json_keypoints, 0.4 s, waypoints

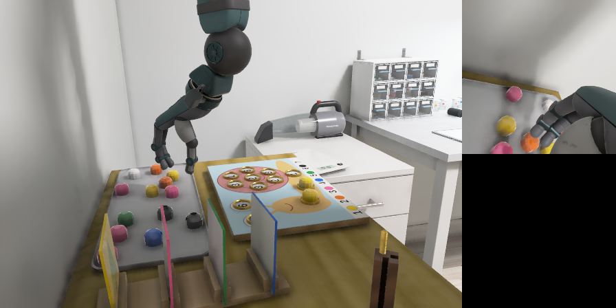R 476 -221 863, 1 -1 -100, 87 -49 2, 42, tips 15 18 124, 21 75 125, 4 75 125. Camera 323 413 1085, 7 -95 -30, -100 -7 -4
{"arm": {"points": [474.3, -219.2, 983.2, 448.8, -205.3, 862.7, 502.8, -235.8, 863.8], "thumb": [15.0, 18.1, 124.3], "index": [21.4, 75.1, 125.1], "middle": [3.7, 75.2, 125.4]}}

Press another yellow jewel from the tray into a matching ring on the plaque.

{"arm": {"points": [529.2, -211.0, 966.3, 503.2, -198.7, 845.8, 558.8, -226.0, 846.9], "thumb": [14.8, 18.1, 124.2], "index": [21.4, 75.5, 125.1], "middle": [3.7, 75.5, 125.3]}}
